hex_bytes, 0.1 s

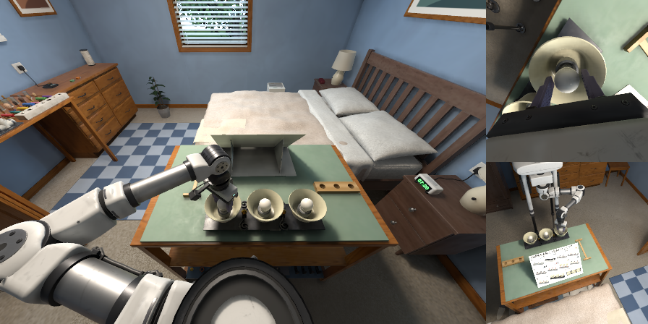R -73 527 313, 0 100 0, -78 0 62, 53. Base. Head 0 45. Camera 658, 0 71 71, 100 0 0

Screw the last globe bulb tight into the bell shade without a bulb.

8008008008007FE5C6837800800800800800
